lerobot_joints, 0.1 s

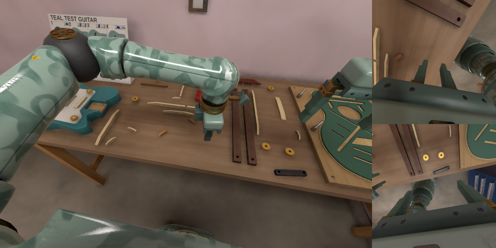R joints 116 61 -88 120 -117 126 -163, 393 -265 1120, 0 0 -100, 0 -100 0, 110. L joints 99 11 -99 97 121 -98 35, 425 -8 963, 0 1 -100, -99 -15 0, 31. Torso joints 329. Base. Head 10 52. Camera 144 13 1358, 61 11 -79, 17 -98 0
{"right_j1.pos": 115.8, "right_j2.pos": 60.6, "right_j3.pos": -87.9, "right_j4.pos": 120.4, "right_j5.pos": -117.1, "right_j6.pos": 125.9, "right_j7.pos": -162.8, "right_grip.pos": 100, "left_j1.pos": 99.3, "left_j2.pos": 11.0, "left_j3.pos": -99.0, "left_j4.pos": 97.4, "left_j5.pos": 120.9, "left_j6.pos": -98.0, "left_j7.pos": 34.9, "left_grip.pos": 28, "t1.pos": 328.6, "forward.pos": 0.0, "left.pos": 0.0, "turn_left.pos": 0.0, "pan.pos": 10.0, "tilt.pos": 52.0}

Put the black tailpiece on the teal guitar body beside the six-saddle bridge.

{"right_j1.pos": 115.8, "right_j2.pos": 60.8, "right_j3.pos": -87.9, "right_j4.pos": 120.5, "right_j5.pos": -117.1, "right_j6.pos": 125.9, "right_j7.pos": -162.9, "right_grip.pos": 100, "left_j1.pos": 99.4, "left_j2.pos": 10.9, "left_j3.pos": -99.0, "left_j4.pos": 97.4, "left_j5.pos": 121.0, "left_j6.pos": -98.0, "left_j7.pos": 35.0, "left_grip.pos": 28, "t1.pos": 328.6, "forward.pos": -5.3, "left.pos": -46.6, "turn_left.pos": 0.0, "pan.pos": 9.9, "tilt.pos": 52.0}
